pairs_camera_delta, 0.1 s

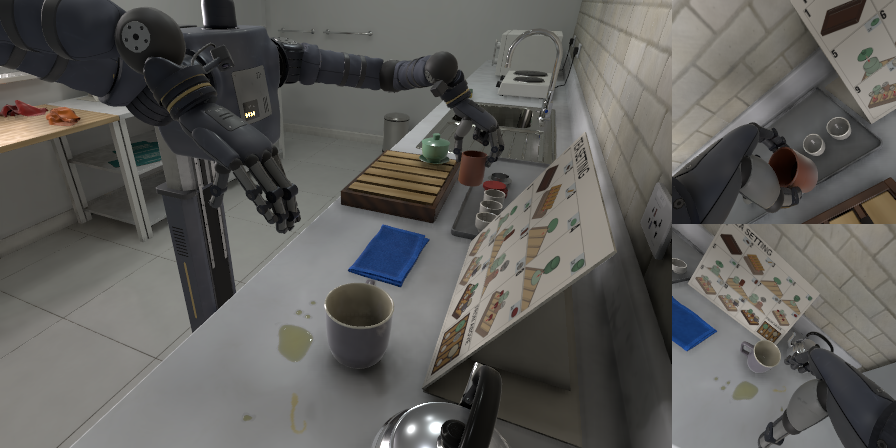R -109 -22 537, 0 88 48, 92 20 -35, 96, tips 15 -12 123, 21 106 124, 4 106 125, -13 107 122, -28 104 102. L 329 -155 976, 1 88 48, -91 -19 37, 51, tips 15 -13 124, 24 -79 125, 6 -79 125, -10 -43 56, -22 -42 51. Base. Camera 1364, 0 -88 -48

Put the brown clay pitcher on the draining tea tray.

R: position x=+0 y=+0 z=+0 rotation rx=-0.1 ry=+0.0 rz=+0.0 thumb thumb_x=+0 thumb_y=+0 thumb_z=+0 | L: position x=-37 y=-30 z=+45 rotation rx=+0.3 ry=-0.1 rz=+0.6 grip=-15 thumb thumb_x=+1 thumb_y=-15 thumb_z=-2 index index_x=-1 index_y=+8 index_z=-1 middle middle_x=+0 middle_y=+7 middle_z=-1 ring ring_x=+0 ring_y=+0 ring_z=+0 little little_x=+0 little_y=+0 little_z=+0 | base forward=+0 left=+0 turn_left=+0.0
